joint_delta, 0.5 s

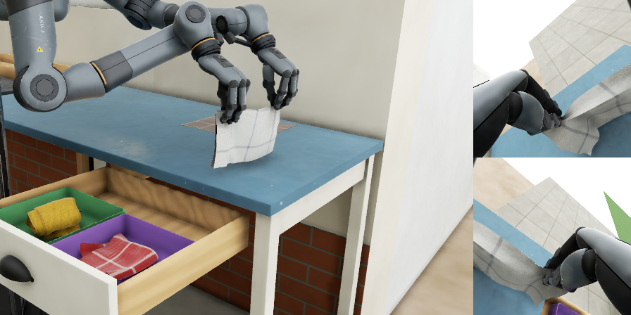R joints -5 14 -15 120 -23 -98 64, 464 -306 942, 0 -1 -100, 60 -80 1, 0, tips 17 39 125, 24 52 125, 6 52 125, -13 48 121. L joints 57 1 -56 62 42 -55 11, 611 -194 942, 0 -1 -100, -61 79 -1, 0, tips 16 -40 124, 24 -52 125, 6 -51 125, -13 -47 121. Torso joints 742. Base. Camera 170 -1361 1213, 27 91 -32, 96 -27 4

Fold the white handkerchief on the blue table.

R500500500500500500500501t503526490i499485494m500492496r500501500 Lt504475490i499514494m500507496r499499500 B500500500
